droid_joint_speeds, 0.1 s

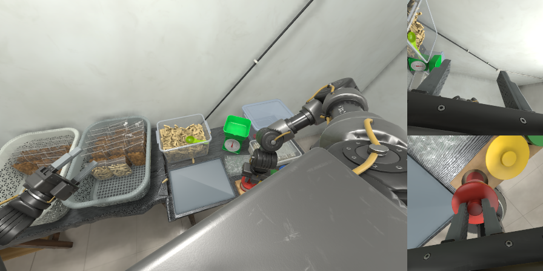R joints 64 64 -120 128 -47 -40 6, 247 -370 130, 1 2 -100, -71 -71 -2, 22. L joints 11 21 10 116 -66 3 134, 512 165 411, 50 -86 0, 0 0 100, 75. Torso joints 899. Base. Head -30 52. Camera 115 -38 838, 53 -31 -79, -50 -87 0

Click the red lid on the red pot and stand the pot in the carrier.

[-0.09, 0.03, 0.03, -0.19, 0.17, 0.08, -0.24, 1.00, 0.00, 0.00, 0.00, 0.02, 0.00, -0.01, 0.01, 0.32, 0.000, 0.000, 0.000, 0.00, 0.00, 0.00]
